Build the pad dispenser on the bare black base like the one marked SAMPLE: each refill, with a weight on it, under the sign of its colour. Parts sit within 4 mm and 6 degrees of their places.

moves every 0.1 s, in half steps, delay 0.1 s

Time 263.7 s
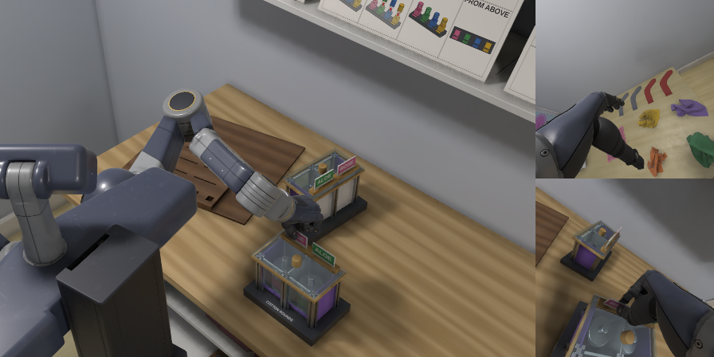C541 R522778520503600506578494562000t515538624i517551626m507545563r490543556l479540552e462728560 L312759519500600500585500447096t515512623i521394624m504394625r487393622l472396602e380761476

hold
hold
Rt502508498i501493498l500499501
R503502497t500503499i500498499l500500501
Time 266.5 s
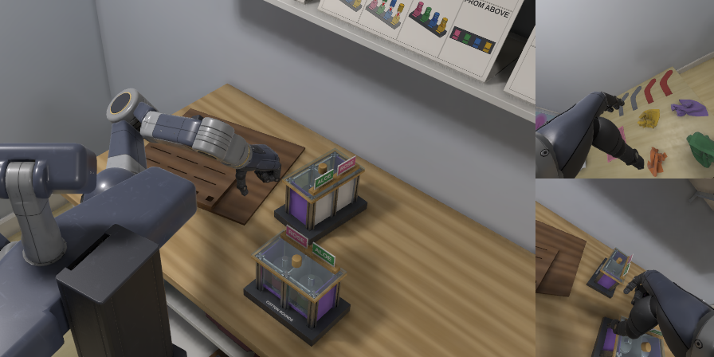C541 R500759540503600506578494562036t515511624i515582626m507543574r490541566l478539559e430733567 L312759519500600500585500447096t515512623i521394624m504394625r487393622l472396602e380761476

hold
hold
hold
hold
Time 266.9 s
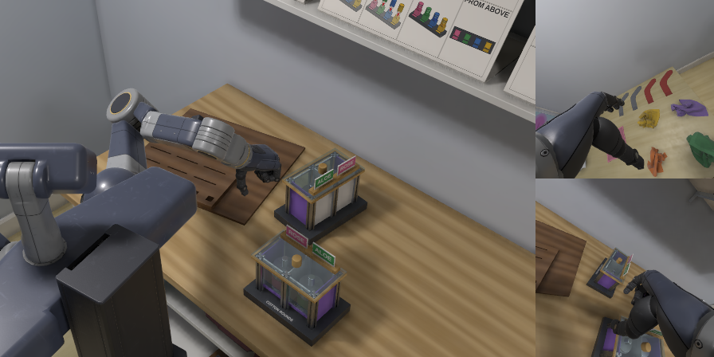C541 R500759540503600506578494562036t515511624i515582626m507543574r490541566l478539559e430733567 L312759519500600500585500447096t515512623i521394624m504394625r487393622l472396602e380761476

done
